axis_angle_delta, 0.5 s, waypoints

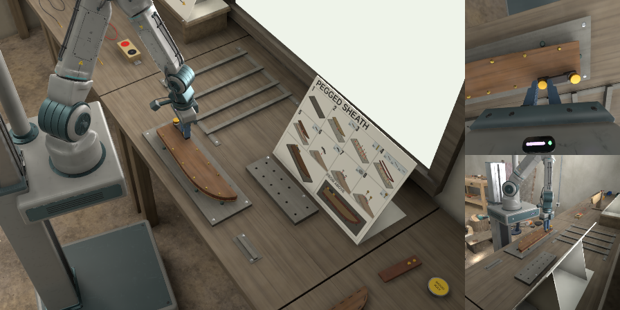R 404 54 868, 1 1 -100, -7 100 1, 18. Base. Camera 106 -1191 2190, 23 62 -75, 93 -35 -1

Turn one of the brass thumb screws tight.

position: 0.0 0.0 -0.2; rotation: -0.02 0.04 -1.00 1.5; gripper: 3.3
base: 0.0 0.0 -0.1
